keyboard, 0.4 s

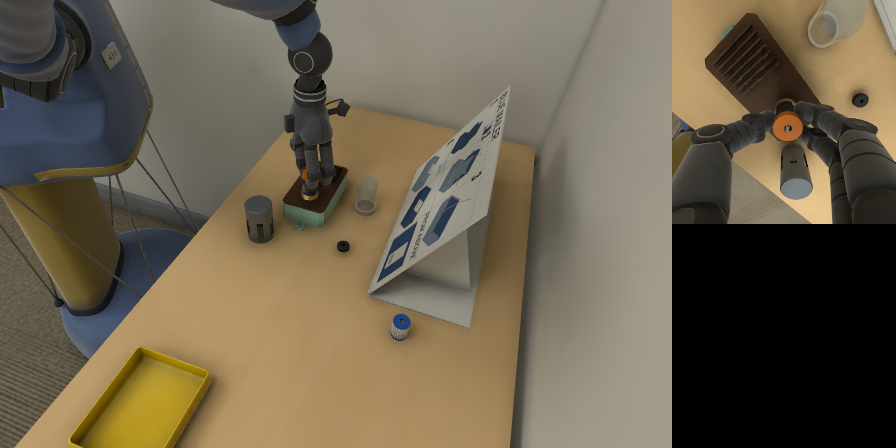R -29 593 758, 0 100 0, 46 0 -89, 19, tips 0 -20 176, 15 21 177, -15 21 178. Base. Camera 686, 3 69 72, 100 -5 0

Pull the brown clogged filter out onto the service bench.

> r61 s1 x15 thumb 0 0 1
